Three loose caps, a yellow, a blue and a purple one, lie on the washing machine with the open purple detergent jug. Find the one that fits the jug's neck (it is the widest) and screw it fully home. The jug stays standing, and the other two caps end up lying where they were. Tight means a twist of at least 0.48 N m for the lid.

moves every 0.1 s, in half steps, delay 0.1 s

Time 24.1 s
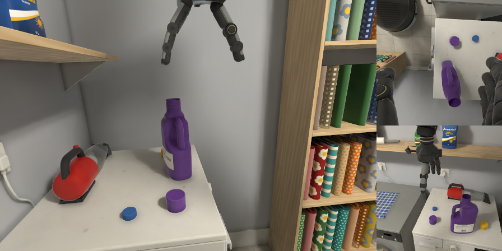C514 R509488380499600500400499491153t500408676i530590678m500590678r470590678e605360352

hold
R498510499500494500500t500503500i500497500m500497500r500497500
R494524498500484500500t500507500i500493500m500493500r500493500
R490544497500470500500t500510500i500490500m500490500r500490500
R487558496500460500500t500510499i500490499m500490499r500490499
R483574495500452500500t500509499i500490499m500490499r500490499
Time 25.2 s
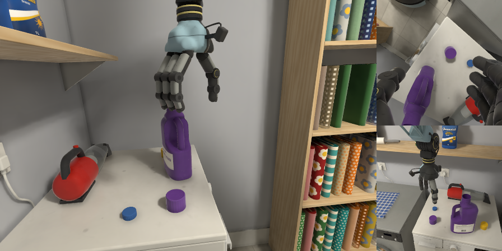C514 R502514377500600500423500436117t500426676i530566678m500566678r470566678e591373362

R477594495499436502500t500508499i500489500m500489500r500489500
R477594493499436502500t500509499i500495500m500495500r500495500e452562531
R477594493499438502500t500509500i500495500m500495500r500495500
R476596490499438502500t500510500i500496500m500496500r500496500
R477592493499440502500t500499500i500499500m500499500r500499500
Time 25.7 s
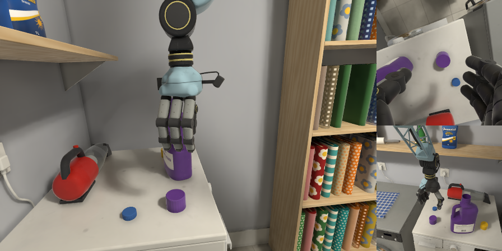C514 R495541375500600500475500403091t500439676i530553678m500553678r470553678e579389372

R479586493499442502500t500506500i500495500m500495500r500495500
R481576494499448502500t500501500i500499500m500499500r500499500
R485568495501454503500t500505500
R487558496501462503500t500504500i500499500m500499500r500499500
R489546496499470502500t500512500i500494500m500494500r500494500
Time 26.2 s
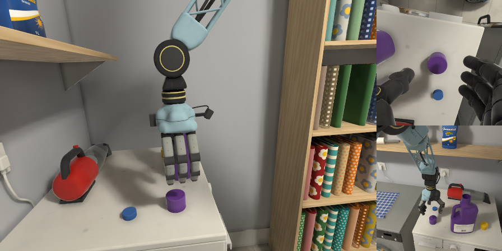C514 R491559374501600500519499402084t500443676i530550678m500550678r470550678e569406379

R492530498500480500500t500501500i500501500m500501500r500501500
R498514499t500501500i500502500m500502500r500502500
Rt500498500
Rt500499500
hold
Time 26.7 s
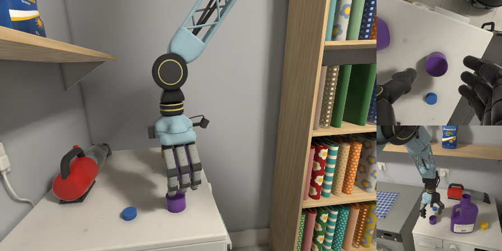C514 R489566373501600500534500406079t500448676i530550678m500550678r470550678e567412381

R500504500t500502500i500498500m500498500r500498500
R496526499t500505500i500495500m500495500r500495500
R494548498
R494560500i500498500m500498500r500498500
R494556500t500510499i500495500m500495500r500495500
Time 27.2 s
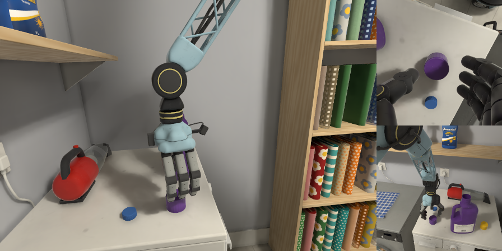C514 R488573373501600500533500406072t500452676i530546678m500546678r470546678e565416381

R496544501t500503500i500497500m500497500r500497500
R498532499t500504500i500495500m500495500r500495500
R498516499t500504500i500495500m500495500r500495500
Ri500495500m500495500r500495500
Rt500505500i500495500m500495500r500495500
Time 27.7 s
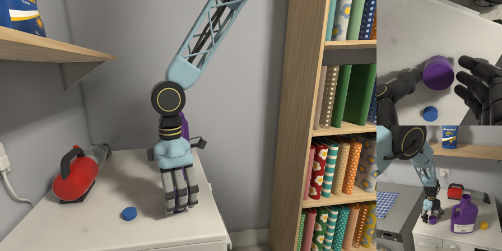C514 R487582373501600500533500406059t500458676i530540678m500541678r470541678e561424381

Rt500505500i500495500m500495500r500495500
Ri500495500m500495500r500495500
Rt500499500i500495500m500500499r500495500
Ri500495500r500495500
R500496500i500495500r500495500
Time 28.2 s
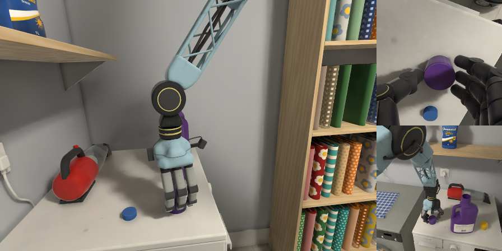C514 R487581373500600500533500406054t500461676i530534678m500538678r470534678e561424381

R500478500i500495500r500495500
R500454500i500495500m500501501r500495500
R501430504i500495500r500495500
R499416508i500495500r500495500
R500402515i500495500r500495500
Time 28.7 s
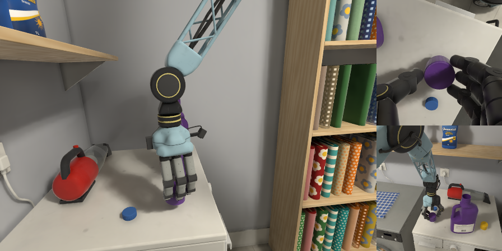C514 R487574373500600500533500406057t500460676i530527678m500540678r470527678e564418381

R498394518i500495500r500495500e539434502
R499390523i500495500r500495500e541434503
R497390522i500495500r500495500
R496390526i500495500r500495500
R496392526i500495500r500495500
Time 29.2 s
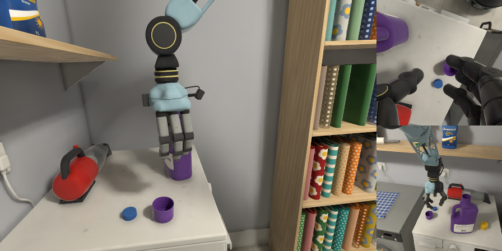C514 R486544379500600500533500406057t500460676i530519678m500540678r470519678e573402382

R498392527500498500500i500495500r500495500
R495392528i500495500r500495500
R495392534i500495500r500495500
R494396540i500495500r500495500
R493408554i500495500r500495500
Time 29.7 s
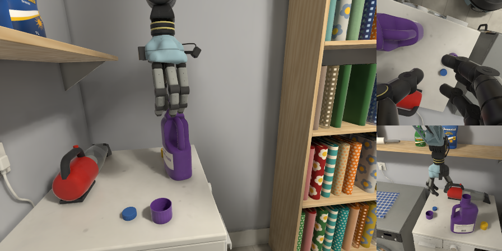C514 R485519385499600500534501406057t500460676i530512678m500540678r470512678e584390383

R490422570t500507499i500497499m500496499r500497499
R490444583t500518496i500493496m500490498r500493496
R492464586t500502500i500498500m500497500r500498500
R491484581t500501501m500496500
R492494573t500500502m500497501
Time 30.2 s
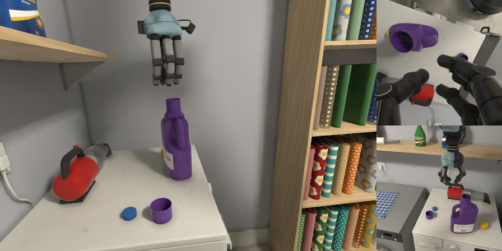C514 R483501405500600500534500406042t500468674i530506677m500534678r470505677e589388388

R491502560500500500500t500503501
R495502549t500504500m500496500
R498500527t500505500m500495500
Rt500505500m500495500
R501498498m500495500
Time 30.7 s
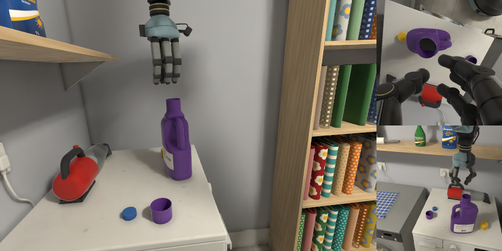C514 R481501417500600500534499406035t500471676i530506678m500529678r470506678e588394394

Rt500505500m500495500
Rt500505500m500495500
Rm500495500
Rt500504500m500495500
Rt500504500m500495500
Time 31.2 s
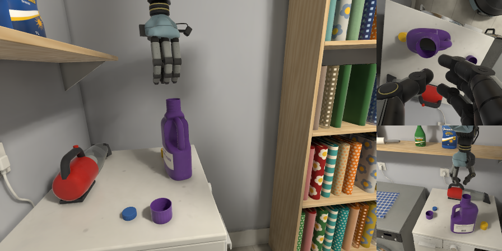C514 R481501417500600500534500406020t500478676i530506678m500521678r470506678e588394394

Rt500504500m500495500
Rt500504500m500495500
Rt500504500m500495500
Rt500504500i500501500m500496500r500501500
Rt500494504i500515505m500507503r500515505
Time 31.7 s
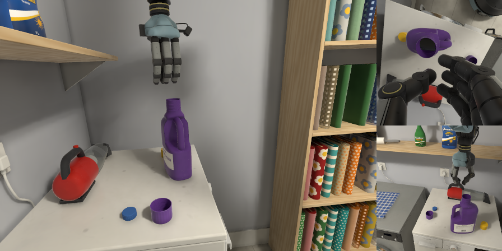C514 R481501417500600500534500406007t500483676i530506678m500514678r470506678e588393394

Rt500473508i500548508m500529507r500548508
Rt500444506i500588496m500559504r500588496
Rt500436499i500588483m500555501r500588483
Rt500453495i500571471m500547493r500571471
Rt500469492m500527493
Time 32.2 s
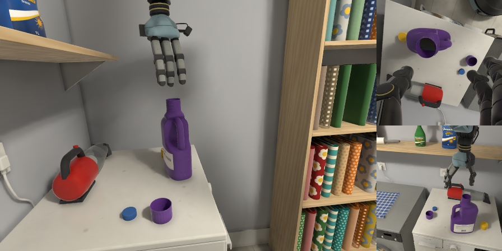C514 R481501417500600500534500406117t500430683i530597675m500570684r470597675e588393394

Rt500484494i500516489r500517488
Rt500492497i500506495r500506495
R501500498t500497498m500500499
R505506485500498500500t500502499m500495500r500501499
R508514469500496500500t500506499m500492500
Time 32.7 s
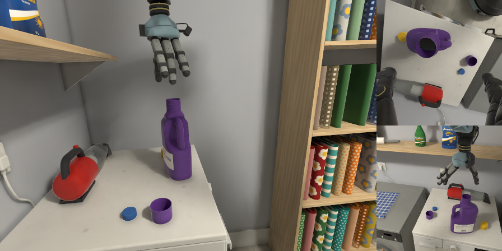C514 R481501416500600500534500406153t500410677i530624658m500589678r470624658e588394394

R514522448500494500500t500509499i500501499m500491500
R517528432500492500500t500510500m500490500
R522536419500490500500t500510500m500490500e501476471
R522542410501488498500t500508500m500490500
R523554409501488496500t500506500m500489500
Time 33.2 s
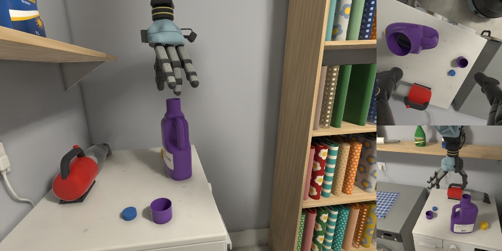C514 R485508401500600500541500409127t500423676i530623659m500573678r470624657e589389390

R520566412504486495500t500506500m500489500
R516580423505482491500t500507500m500489500
R511588432506480487500t500508499m500489499
R505598443509480486500t500508499m500489499
R502602453511480485500t500508499m500495500
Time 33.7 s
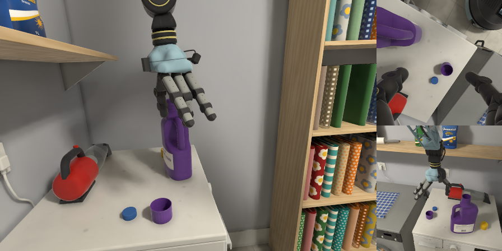C514 R489527381507600505554500416100t500433676i530623659m500556678r470625657e581392382

R497604455514478483500t500508500m500495501
R492602453517478480500t500509500
R478600451522478478500t500510500m500497500
R466596447526476472500t500503500i500501499m500491499r500499501
R457584451529478474500t500497500i500502498m500499500r500500499
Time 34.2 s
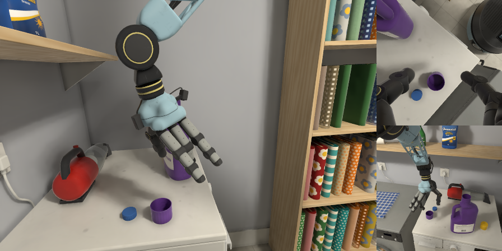C514 R487553370522595521569501427082t500445676i530623659m500549678r470625657e562411370

R454570454531480474500t500499500
R454554460531482476500t500504500m500504500r500501499
R455548463528484477500t500508500i500501499m500491499r500499501
R459540470524486483500t500501500i500502498m500501500r500501500
R466534475519488485500t500501500
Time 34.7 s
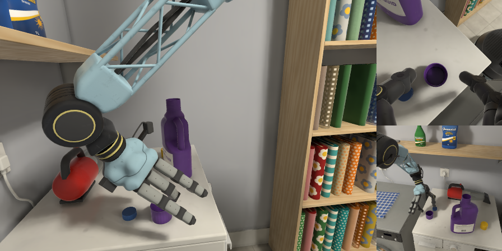C514 R476569359537580547579499439074t500448676i530622660m500544678r470624657e545444345

R480518485513492492500t500501500i500504496
R492508491508496496500t500501500
hold
Ri500505496
Ri500503497
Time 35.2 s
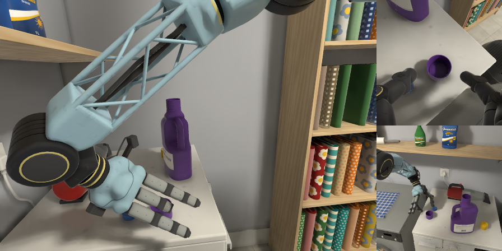C514 R473573356539574555582499443078t500448676i530622660m500549678r470625656e542460335

R503504505t500502500m500498500
R509520511t500505500m500496500
R515534519
R519542521i500499501m500494499r500499501
R517536520t500501500i500501500m500499500r500499500
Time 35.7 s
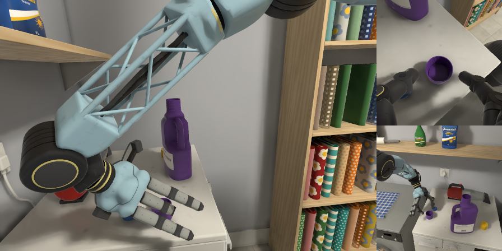C514 R474577359539574555582500443071t500451676i530624657m500546678r470625656e542461336

R514530515t500503500m500497500
R509520511t500506500m500495500
Rt500509500m500491500
R502502501t500511500m500489500
Rt500503500i500500499m500496500
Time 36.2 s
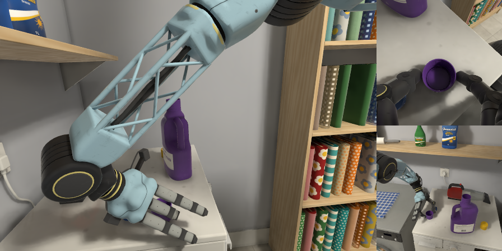C514 R477583362539574555582500443057t500458676i530624658m500538678r470619662e542463338

Rt500512497i500498502m500482495r500503498
Rt500521494i500495504m500467489r500499501
Rt500527491i500493505m500460484r500495504
Rt500526492i500491507r500492506
R502494501497500501500t500527492i500492506m500458484r500492506
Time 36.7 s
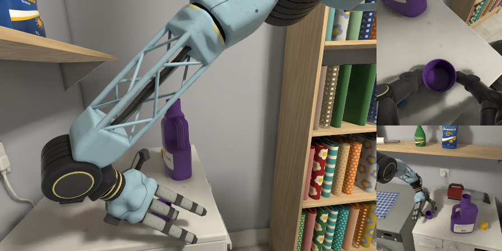C514 R477583362538574555582500443051t500462675i530616664m500536678r470617664e542463338

R505478504492500506500i500492505r500493505
R511462506486500512500i500493505r500493505
R516456509477502518500i500493504
R520466510469504524500i500494504m500459484
R521482513463506530500i500497501r500500499
